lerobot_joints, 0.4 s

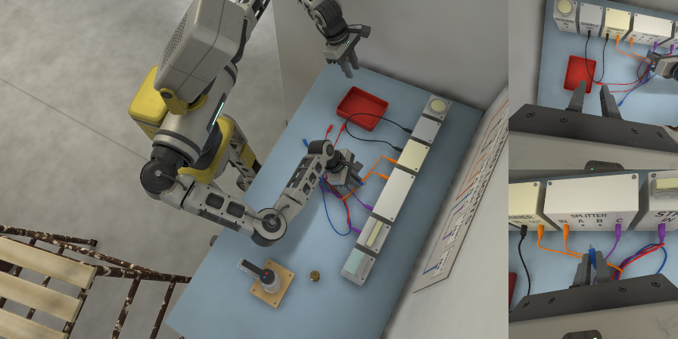R joints 72 4 -98 85 -143 75 87, 504 60 78, 57 4 -82, 8 -100 0, 11. L joints 71 90 -60 128 -94 75 24, 392 333 269, 43 -11 -90, -26 -97 0, 27. Torso joints 471. Base. Camera 525 -426 1274, -27 32 -91, 92 37 -14
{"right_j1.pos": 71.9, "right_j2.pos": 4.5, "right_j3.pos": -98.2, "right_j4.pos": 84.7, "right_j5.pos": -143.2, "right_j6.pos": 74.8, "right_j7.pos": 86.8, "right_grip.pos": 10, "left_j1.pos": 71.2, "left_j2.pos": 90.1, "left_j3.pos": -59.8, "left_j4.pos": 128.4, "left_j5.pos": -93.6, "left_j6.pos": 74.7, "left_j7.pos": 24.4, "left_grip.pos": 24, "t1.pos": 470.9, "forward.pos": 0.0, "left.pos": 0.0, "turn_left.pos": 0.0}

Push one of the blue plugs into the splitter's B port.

{"right_j1.pos": 70.2, "right_j2.pos": -0.5, "right_j3.pos": -96.4, "right_j4.pos": 72.7, "right_j5.pos": -143.6, "right_j6.pos": 77.9, "right_j7.pos": 92.4, "right_grip.pos": 0, "left_j1.pos": 71.2, "left_j2.pos": 90.1, "left_j3.pos": -59.8, "left_j4.pos": 128.4, "left_j5.pos": -93.6, "left_j6.pos": 74.7, "left_j7.pos": 24.5, "left_grip.pos": 24, "t1.pos": 470.9, "forward.pos": 0.2, "left.pos": 0.0, "turn_left.pos": 0.0}
